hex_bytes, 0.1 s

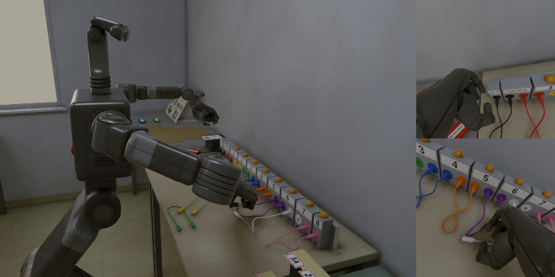R 124 597 1060, -11 96 26, 97 4 25, 12, tips 17 27 107, 18 66 108, 6 43 74, -10 40 66, -22 39 60. L 20 459 1682, 20 95 -25, -78 0 -63, 12, tips 17 -28 107, 18 -66 107, 6 -44 74, -10 -40 66, -21 -39 60. Base. Camera 652, 0 30 95, 100 -1 0

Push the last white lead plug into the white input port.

8027F285E7F77F877EDEF800800800800800800800800800800800800800800800800800800800800800E01800800800800800800800800800800800800800800800800800800
